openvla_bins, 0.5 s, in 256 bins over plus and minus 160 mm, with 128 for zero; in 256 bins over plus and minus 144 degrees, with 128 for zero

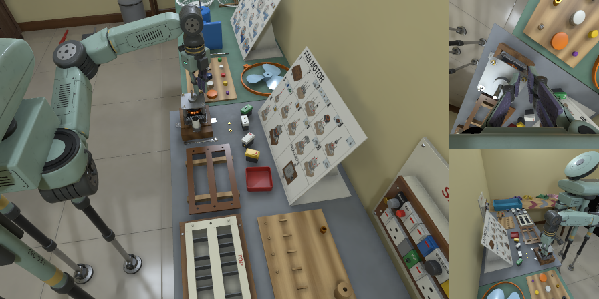R -90 -220 1045, 3 66 75, 76 -50 41, 14. Base. Camera 770, -4 -66 -75

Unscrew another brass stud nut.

133 127 128 130 163 168 30 128 128 128
